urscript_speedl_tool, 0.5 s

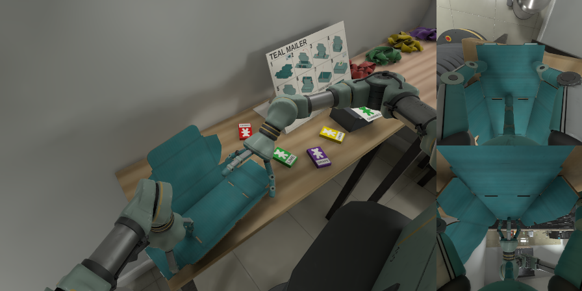R 40 613 423, -54 65 -54, 38 -38 -84, 142, tips 0 -106 130, 91 53 132, -92 53 132. L -145 657 243, 0 100 0, -96 0 27, 86, tips 0 51 147, 45 -25 147, -43 -25 147. Base. Camera 675, -3 74 67, 100 4 0

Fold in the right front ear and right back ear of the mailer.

speedl(in_tool([0.004, -0.002, -0.007, 0.05, 0.09, 0.00]), a=5) # right
rq_move(0) # right
set_thumb([0.000, -0.017, -0.013]) # right
set_index([0.009, 0.007, -0.007]) # right
set_middle([0.030, -0.018, 0.023]) # right
speedl(in_tool([0.000, 0.000, 0.000, 0.00, 0.00, 0.00]), a=5) # left
rq_move(100) # left
set_thumb([0.000, 0.000, 0.000]) # left
set_index([-0.002, 0.000, -0.002]) # left
set_middle([-0.002, 0.000, 0.000]) # left
set_base([0.000, 0.000, 0.000])
